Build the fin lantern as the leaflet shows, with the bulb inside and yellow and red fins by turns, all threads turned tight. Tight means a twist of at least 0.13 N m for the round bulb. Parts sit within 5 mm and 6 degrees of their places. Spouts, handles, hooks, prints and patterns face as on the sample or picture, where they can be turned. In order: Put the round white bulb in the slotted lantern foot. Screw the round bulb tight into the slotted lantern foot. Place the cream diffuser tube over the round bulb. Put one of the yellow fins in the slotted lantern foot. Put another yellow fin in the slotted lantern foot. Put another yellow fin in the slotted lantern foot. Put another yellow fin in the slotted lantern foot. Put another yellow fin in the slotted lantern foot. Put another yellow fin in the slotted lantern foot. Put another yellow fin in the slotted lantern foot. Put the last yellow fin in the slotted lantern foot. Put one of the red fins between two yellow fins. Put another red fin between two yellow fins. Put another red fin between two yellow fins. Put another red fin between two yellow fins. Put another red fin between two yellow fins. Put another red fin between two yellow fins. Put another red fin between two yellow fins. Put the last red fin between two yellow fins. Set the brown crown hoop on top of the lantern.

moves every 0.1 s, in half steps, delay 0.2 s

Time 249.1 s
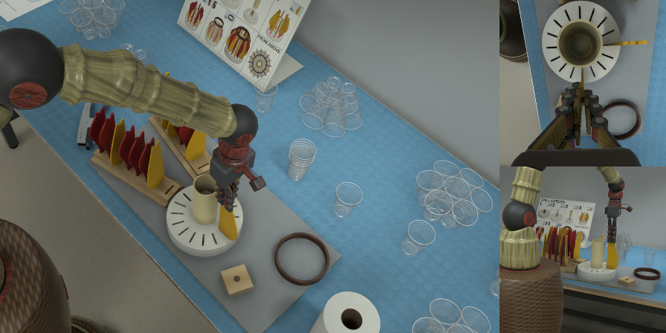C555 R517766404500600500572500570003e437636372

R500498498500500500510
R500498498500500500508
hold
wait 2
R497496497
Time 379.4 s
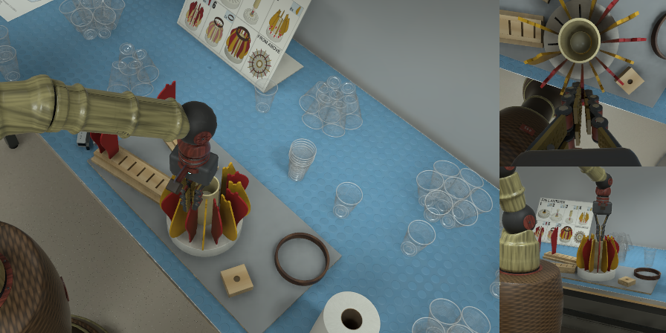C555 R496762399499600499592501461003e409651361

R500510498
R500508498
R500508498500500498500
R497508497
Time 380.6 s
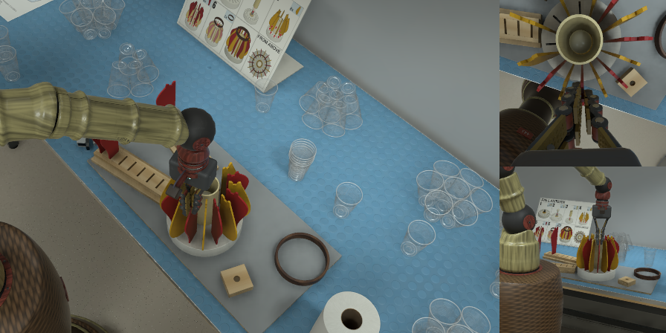C555 R496766399499600499592500461003e409654361

hold
hold
hold
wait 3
R500496498
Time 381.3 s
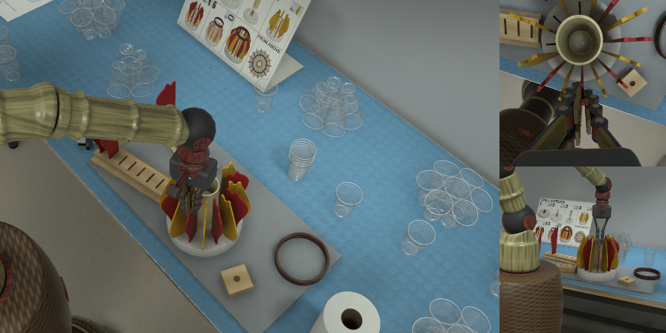C555 R496766399499600499592500461003e409654361

hold
R500496498500500500510
R499496496500500500508
hold
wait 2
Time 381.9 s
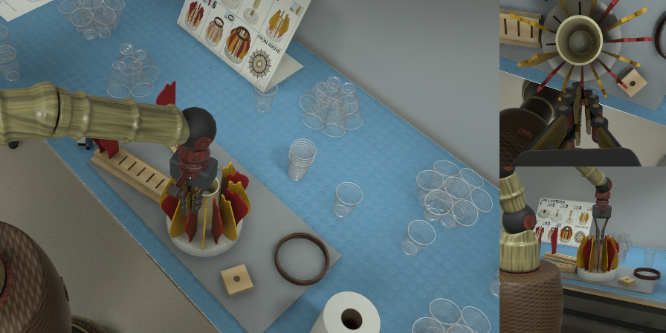C555 R496766399499600498592501461003e409654361

R498498498
hold
hold
R499490496
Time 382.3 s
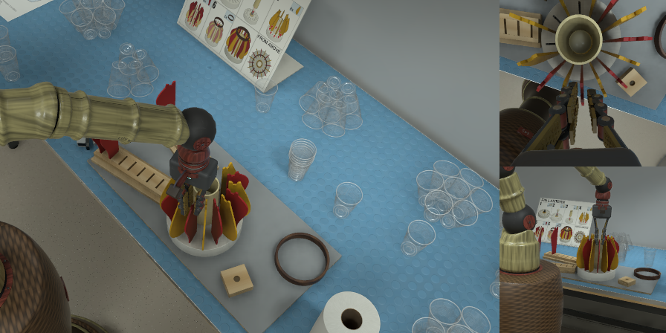C555 R496766399499600498592500461014e409654361

R499478496
R498454498
R493432504
R475430524502502500500
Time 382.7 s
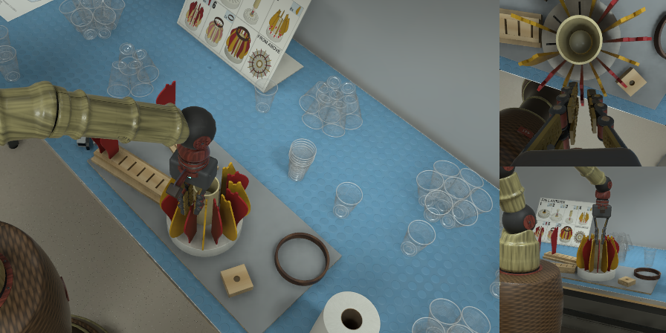C555 R496764399499600498592500461014e409654361

R445450555502506500500
R420478582500506500500
R412492593500506500500
R411498596500508500500
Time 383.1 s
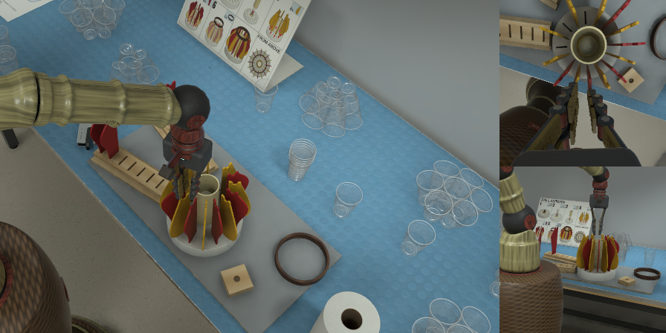C555 R491753404500600499591500459014e403649360

R410500594500508502500
R410500592502508502500
R412500592502508502500
R410500592502508502500
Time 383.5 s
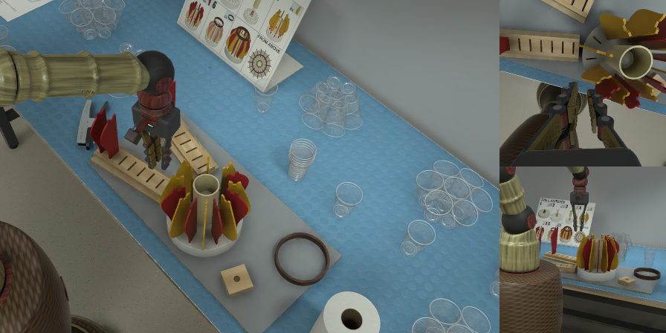C555 R473752424500600498589499455014e397648362

R410500592502506502500
R410502592502506502500
R412500592502508502500
R418504584502508502500
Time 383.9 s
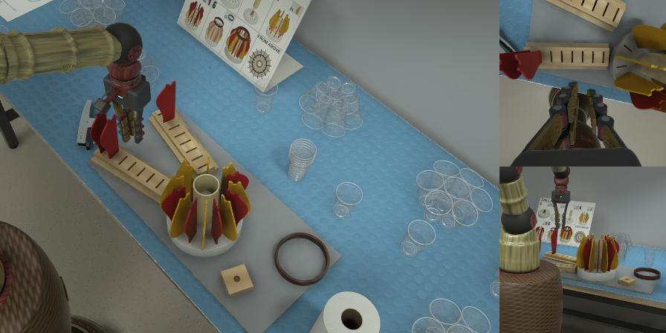C555 R456753442500600498587499450014e395647367

R432510571502506502500
R452520550502504502500
R473524527
R488520509
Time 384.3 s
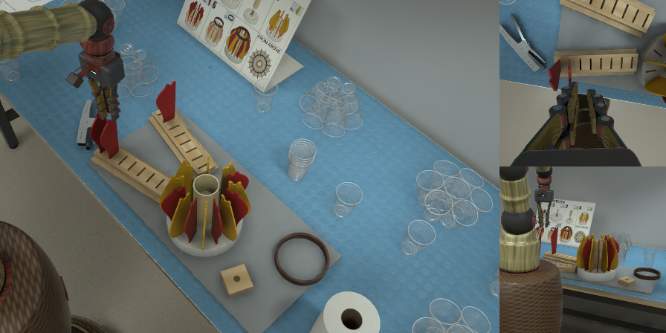C555 R438755461500600498584499446014e394648376

R496510499
hold
Re497526495
hold
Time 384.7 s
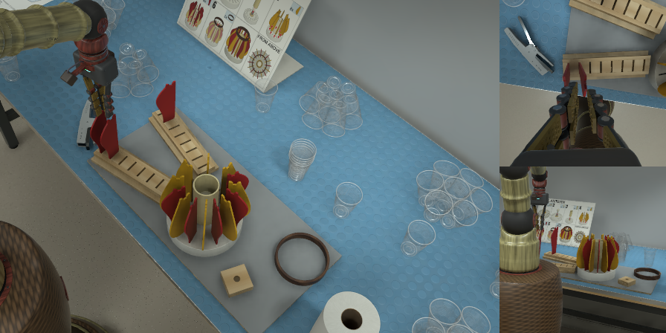C555 R436758464500600499584500445014e394649377

hold
hold
R505508493
R508520490
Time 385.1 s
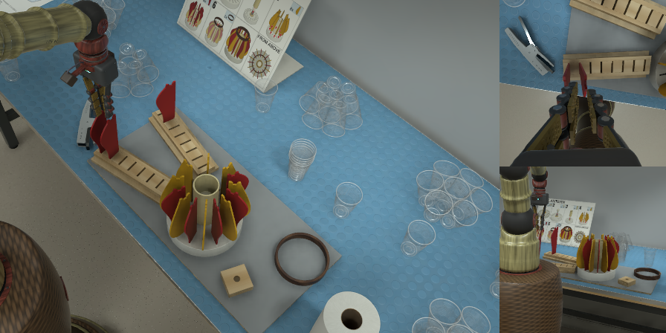C555 R436758464500600499584500445014e394651376

R506526490
R499522496
R494518499
R490516500
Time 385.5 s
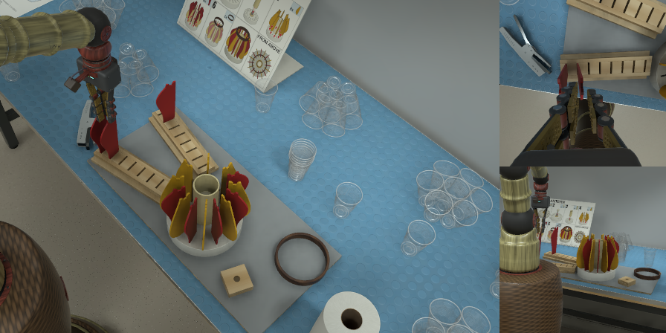C555 R437763463499600499584500445014e395652377

R490516500
R492516500
R490512502
R489504505
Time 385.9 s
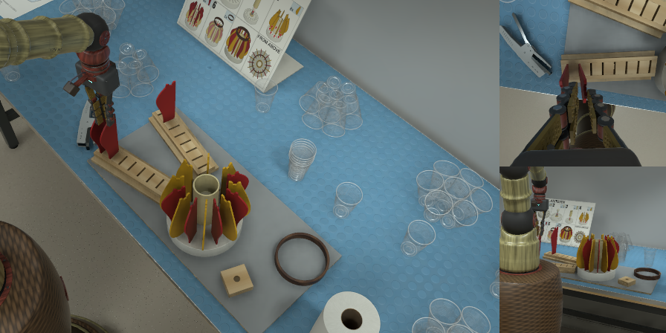C555 R436767463500600499584500445014e395653379

R491500504
Re498516498
Re497516497
R499494496
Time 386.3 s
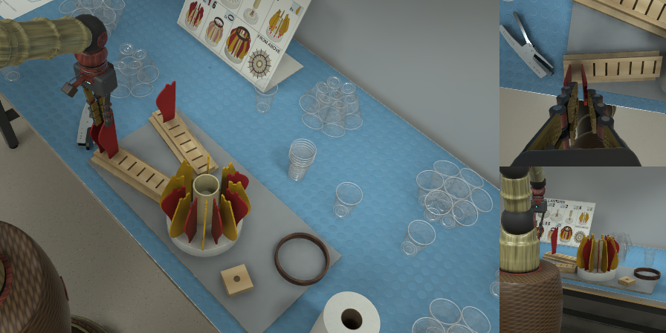C555 R434768465500600499584500445014e395654379

hold
hold
R500498498500500500486
hold
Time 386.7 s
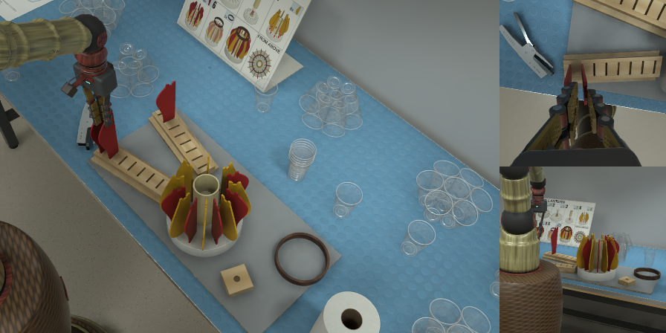C555 R434768464500600499584500445014e394655379

hold
R497496497
hold
hold
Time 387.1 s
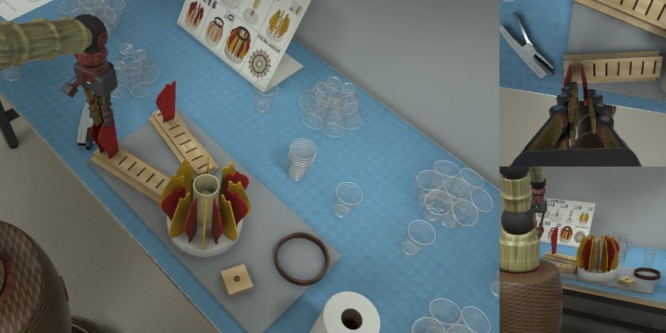C555 R434768465500600499584500445012e394655379

hold
hold
hold
hold
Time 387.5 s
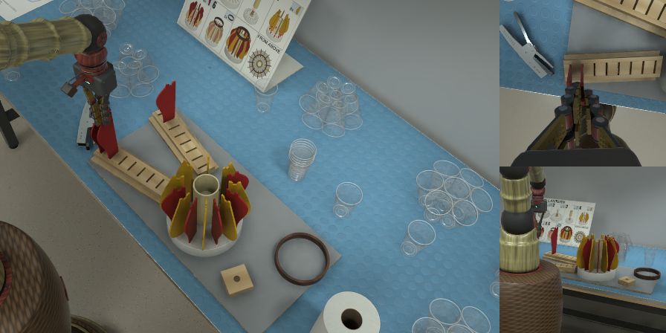C555 R434768465500600499584500445004e394655379

hold
hold
R499488496
R499472496
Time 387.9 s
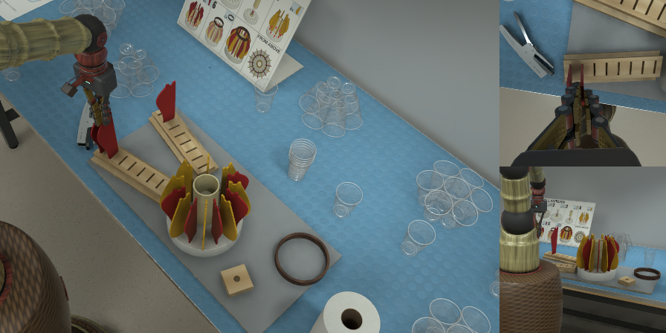C555 R434768465500600499584500445003e394655379

R501450496
R503428495
R515420486500504500500
R531424475500510500500e500484480
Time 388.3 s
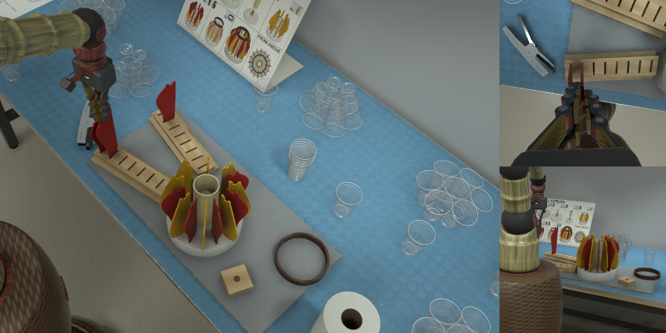C555 R434762464500600500584500445003e394653377

R553440453500526500500e505488476
R575452434500548500500e508490474
R591466420500570500500e513490477
R598480415500586500500e516496482
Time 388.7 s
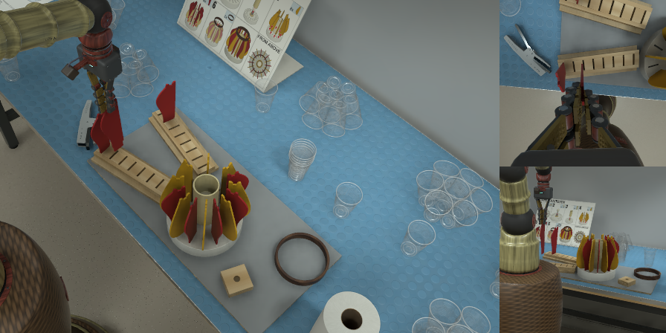C555 R444748456499600500573501432003e393649370

R600492414498596498500e522500489
R602502416498602498500e527504494
R600514418498598498500e533508501
R599526420498590498500e540512505
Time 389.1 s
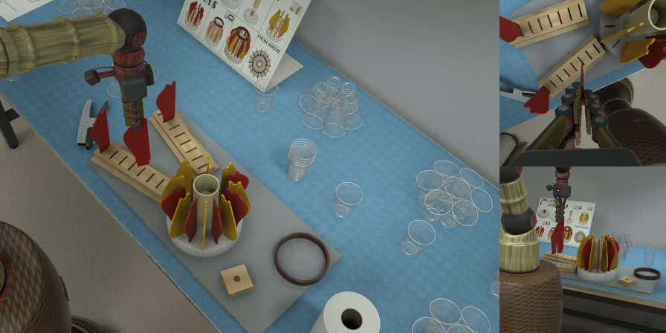C555 R464746440498600501518501402003e397648366

R587538433498572498500e543518509
R571546449500552498500e541522511
R544548470500532498500
R521540485500516498500
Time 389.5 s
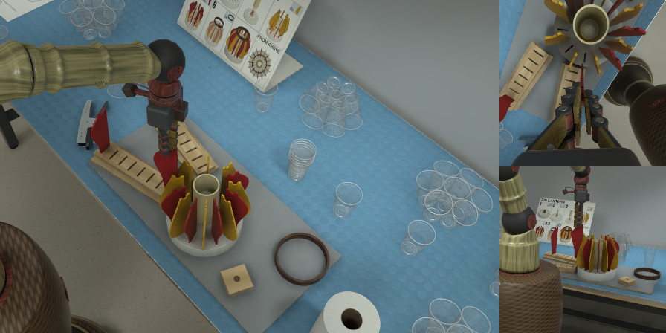C555 R480751428498600501471500404003e402650366

R505526495
R499512496
hold
hold
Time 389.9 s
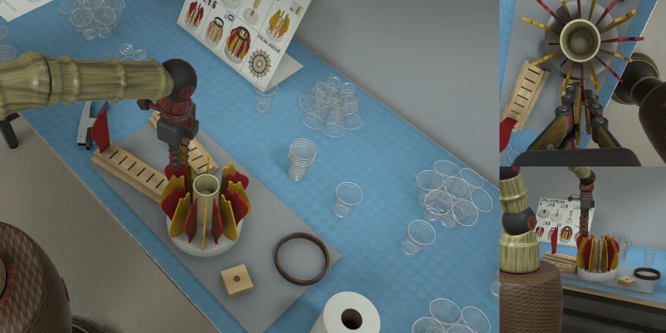C555 R485759425499600501461500408003e406653367

R500498498
R500502498
R497506497
R497508497
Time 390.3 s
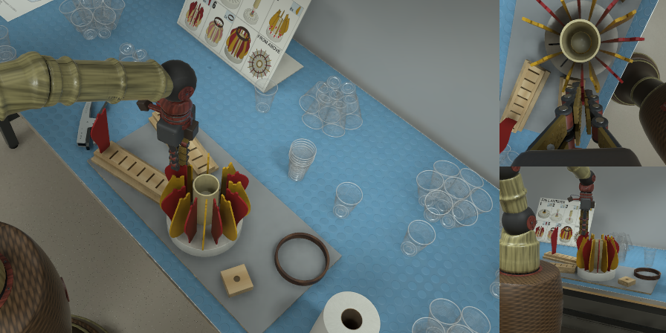C555 R485759425499600501461500408003e407653367

R497508497
R499508496
R499510496
R499508496
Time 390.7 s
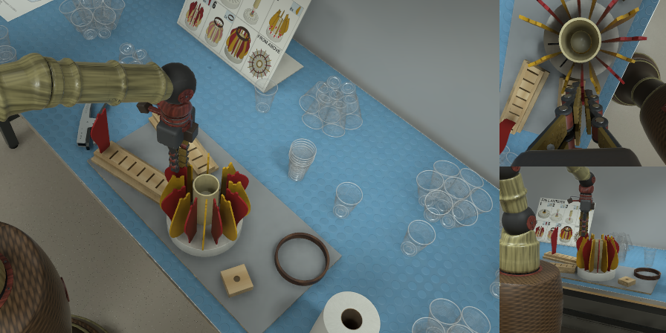C555 R485761425499600501461500408003e407653368

R497508497
R497508497
R497508497
R499508496
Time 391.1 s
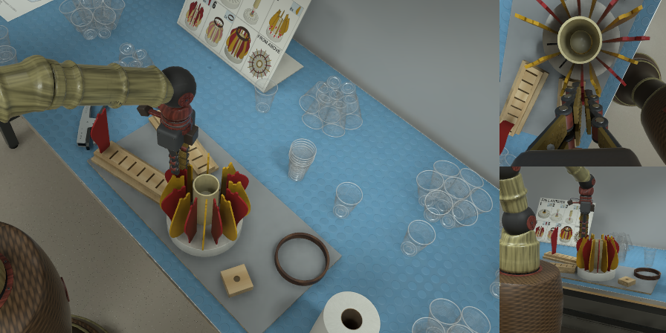C555 R485764425499600501461500408003e407654368

R499508496
hold
hold
R500496498
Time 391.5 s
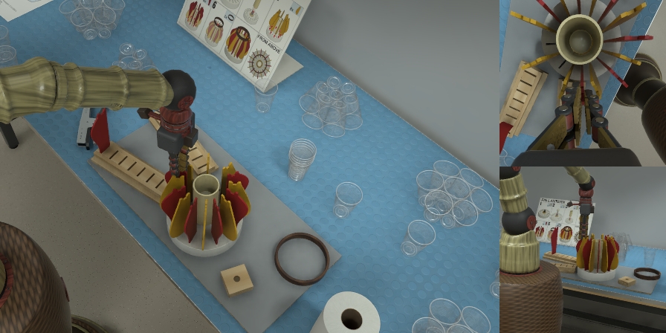C555 R485766425499600501461501408003e408654368

hold
hold
hold
hold
R497498497502500500510
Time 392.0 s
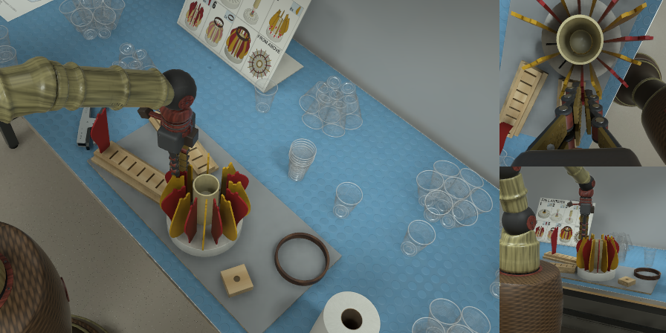C555 R485766425499600501461500408003e408654369

R499498496500500500508
R499498496500500500500
hold
hold
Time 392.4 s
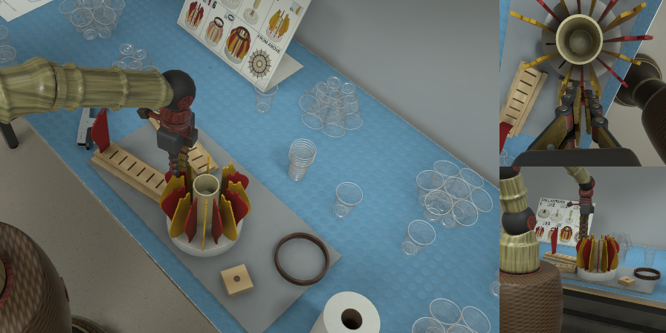C555 R485766425499600501461500408003e408654368

hold
hold
hold
R499492496
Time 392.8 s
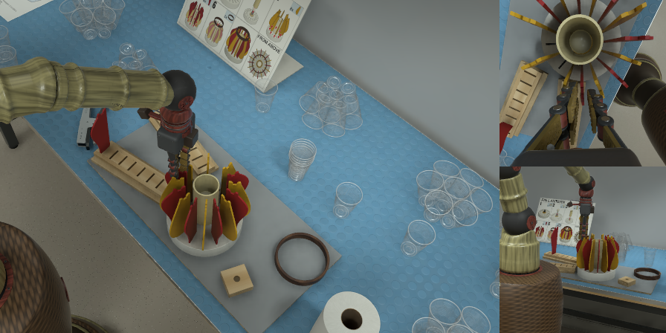C555 R485766425499600501461500408014e408654368

R499480496
R498462498
R497438505500498500500
R495428524500490500500
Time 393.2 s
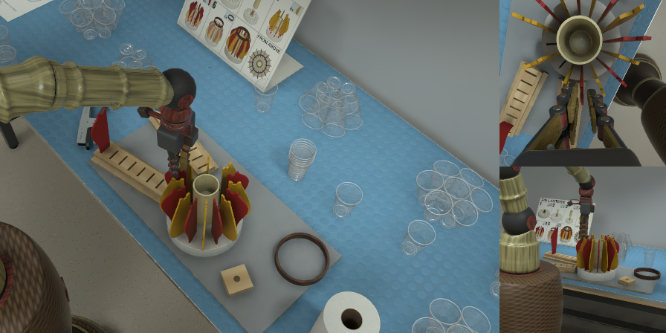C555 R485764425499600501461501408014e408654368

R490444564500474500500
R482474600498460500500
R478494622498452500500
R477498626500448500500
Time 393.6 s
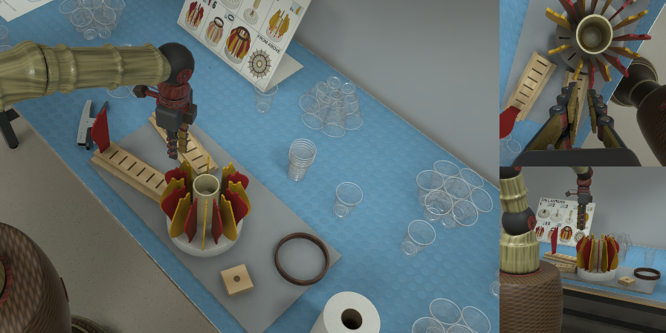C555 R483752436499600500476500403014e408651372

R475498625502448500500
R474496623504448499500
R474498623504450499500
R476500622504450499500
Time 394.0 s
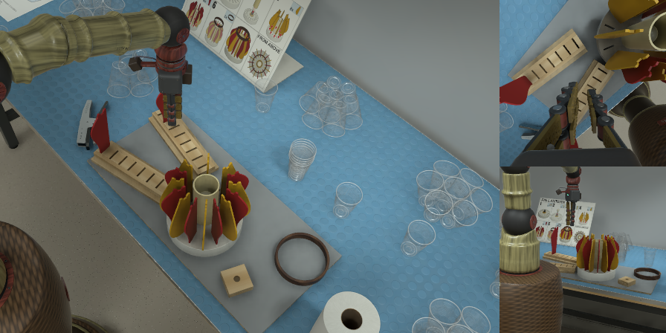C555 R478752462499600499511499401014e413655386

R476500622502450500500
R479502615502452502500
R481508599502458502500
R486516573502468500500
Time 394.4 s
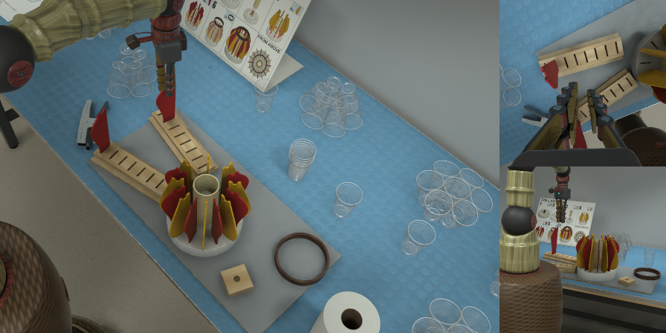C555 R474753484500600499540499408014e416659398

R491520541504482499500
R495520515504492499500
hold
R499502496
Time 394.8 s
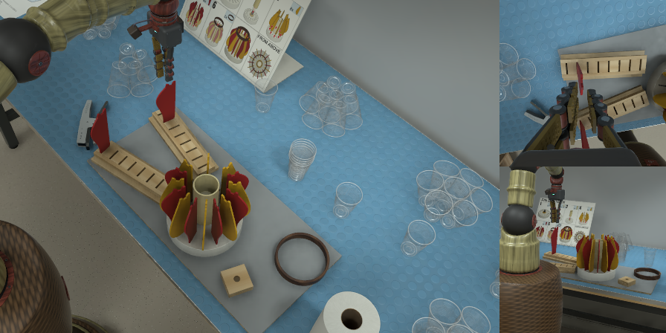C555 R472757498500600499557499418014e418666410

hold
hold
R499510496
R497520495
